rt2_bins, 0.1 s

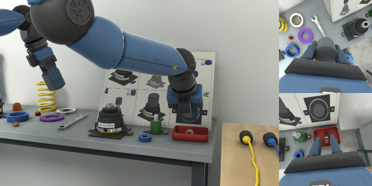R 612 -238 837, 64 18 -75, 35 -93 7, 32. L 450 187 929, 42 -3 -91, -27 -96 -9, 59. Camera -117 -590 1045, 79 58 -17, 59 -81 0

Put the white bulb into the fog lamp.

0 128 134 132 104 127 156 169 128 128 128 128 128 128 121
